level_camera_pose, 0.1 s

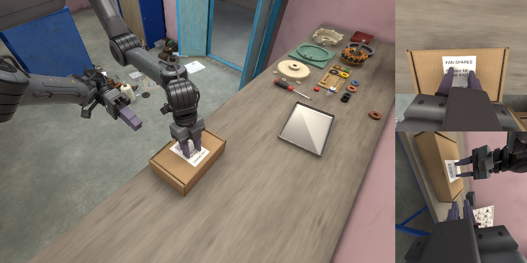R -189 481 428, 74 34 -58, 27 -94 -21, 14. L -9 540 370, 13 98 -17, -77 0 -63, 36. Base. Camera 1409, 1 77 64, 100 -2 0
R453620357574534442527406479014 L498635343513598483423500437036 B500500500

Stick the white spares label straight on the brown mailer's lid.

R453620357573534441527406479014 L495633345513598484423500437036
